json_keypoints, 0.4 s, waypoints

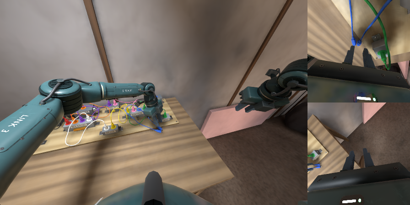R 444 -383 214, 42 -10 -90, -26 -97 -1, 26. L 503 -29 59, -17 -29 -94, 86 -51 0, 26. Base. Head 0 38. Camera 116 0 505, 79 0 -62, 0 -100 0
{"right": {"points": [393.9, -371.0, 322.7, 449.9, -360.7, 214.6, 438.0, -405.5, 214.1]}, "left": {"points": [524.3, 6.1, 172.3, 523.5, -40.8, 59.4, 483.5, -17.2, 59.5]}, "base": [0.0, 0.0, 0.000], "head": [-0.002, 0.664]}

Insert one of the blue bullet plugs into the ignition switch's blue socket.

{"right": {"points": [394.0, -370.9, 322.4, 450.1, -360.5, 214.3, 438.1, -405.4, 213.8]}, "left": {"points": [523.3, 6.4, 170.3, 522.5, -40.9, 57.6, 482.5, -17.3, 57.5]}, "base": [-0.1, 0.1, 0.000]}
